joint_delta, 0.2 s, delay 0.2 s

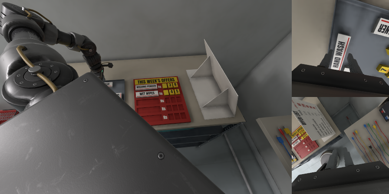R joints -55 147 68 82 -75 26 113, 624 -273 470, 23 19 -96, 47 -88 -6, 20. L joints 80 86 -124 93 -46 -2 -125, 286 640 47, 0 0 -100, -65 -76 0, 47. Torso joints 837. Base. Head 44 58. Camera 100 49 719, 38 37 -85, 70 -72 0

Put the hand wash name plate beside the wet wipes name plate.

L492493496495512501503500 B500500500 E499500
